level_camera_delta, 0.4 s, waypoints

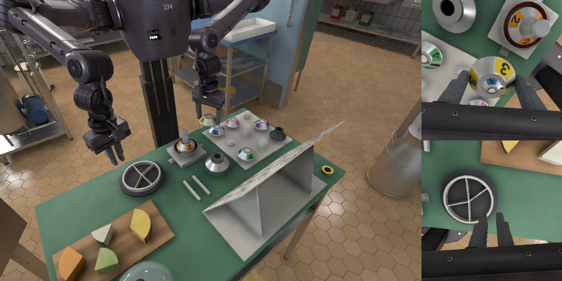R -284 498 476, 0 100 -1, -63 0 -78, 13. L -8 514 703, 0 100 0, -88 0 47, 71. Base. Camera 1505, 0 67 75, 100 0 0

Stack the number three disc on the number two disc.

R499500499 L415497465500543501487 B500500500
